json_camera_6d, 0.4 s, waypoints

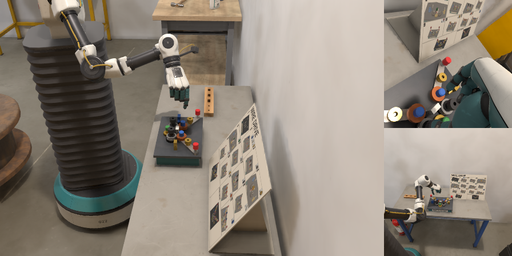R -39 -102 1391, -1 82 57, 36 53 -76, 32, tips 15 14 124, 15 79 125, 7 43 74, -10 41 65, -21 38 58. Base. Camera 1696, 0 -82 -57
{"arm": {"position": [-0.039, -0.102, 1.391], "rotation": [0.932, -0.201, 0.301, 0.362, 0.534, -0.764], "gripper": 0.032, "thumb": [0.015, 0.014, 0.124], "index": [0.015, 0.079, 0.125], "middle": [0.007, 0.043, 0.074], "ring": [-0.010, 0.041, 0.065], "little": [-0.021, 0.038, 0.058]}, "base": [0.000, 0.000, 0.000]}

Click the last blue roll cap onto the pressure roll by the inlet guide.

{"arm": {"position": [-0.039, -0.136, 1.367], "rotation": [0.851, -0.294, 0.435, 0.524, 0.489, -0.697], "gripper": 0.032, "thumb": [0.015, 0.015, 0.124], "index": [0.016, 0.079, 0.126], "middle": [0.007, 0.043, 0.074], "ring": [-0.010, 0.040, 0.066], "little": [-0.021, 0.039, 0.059]}, "base": [0.000, 0.000, 0.000]}
